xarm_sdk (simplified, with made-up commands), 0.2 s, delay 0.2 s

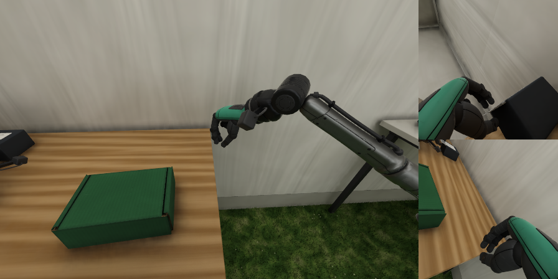R 571 -35 933, 14 14 -98, 67 71 20, 5, tips 15 37 125, 23 56 125, 6 57 125, -10 40 66, -21 39 59. L 624 800 855, 55 70 -45, -28 -35 -89, 25, tips 15 -27 124, 23 -67 126, 6 -67 125, -10 -40 66, -21 -39 60. Base. Head 0 21. Camera 205 0 1203, 81 0 -59, 0 -100 0
right.set_servo_cartesian([570.9, -34.7, 932.7, 168.3, 0.5, 136.7])
right.set_gripper_position(44)
right.move_thumb(15.1, 36.6, 124.7)
right.move_index(23.3, 56.4, 125.3)
right.move_middle(6.2, 56.5, 125.2)
right.move_ring(-9.7, 40.0, 65.7)
right.move_little(-21.2, 39.1, 59.5)
left.set_servo_cartesian([624.0, 800.5, 855.1, -116.9, 0.3, -38.2])
left.set_gripper_position(223)
left.move_thumb(15.0, -26.6, 124.5)
left.move_index(23.2, -66.8, 125.7)
left.move_middle(6.4, -66.7, 125.5)
left.move_ring(-9.8, -40.1, 65.9)
left.move_little(-21.4, -39.0, 59.8)
base.move(0.0, 0.0, 0.0)
head.move(-0.1, 21.5)

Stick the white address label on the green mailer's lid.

right.set_servo_cartesian([570.9, -34.8, 932.6, 168.3, 0.5, 136.7])
right.move_thumb(15.4, 35.8, 124.4)
right.move_index(23.3, 56.6, 125.4)
right.move_ring(-9.7, 40.0, 65.6)
right.move_little(-20.4, 39.2, 59.3)
left.set_servo_cartesian([628.1, 805.4, 855.0, -116.8, 0.3, -38.1])
left.set_gripper_position(218)
left.move_thumb(15.3, -27.1, 124.3)
left.move_index(23.2, -67.0, 125.8)
left.move_middle(6.3, -66.5, 125.5)
left.move_ring(-9.9, -39.5, 66.0)
left.move_little(-21.2, -39.0, 60.1)
base.move(0.1, 0.0, 0.0)
head.move(0.1, 21.6)
